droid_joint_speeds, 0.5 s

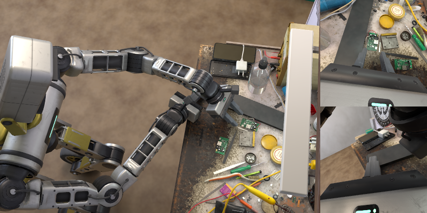R joints 55 -14 -63 59 -132 26 -5, 525 291 33, 42 85 -31, 90 -44 -1, 0. L joints 56 29 -37 76 -136 70 9, 666 211 31, 64 -19 -74, -28 -96 0, 38. Torso joints 238. Camera 608 -409 1342, -15 42 -89, 98 19 -7

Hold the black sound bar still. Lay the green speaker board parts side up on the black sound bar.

[-0.02, 0.00, -0.02, -0.02, 0.01, -0.04, -0.03, 1.00, 0.01, -0.08, 0.01, -0.17, -0.03, -0.09, -0.09, 0.65, 0.000]
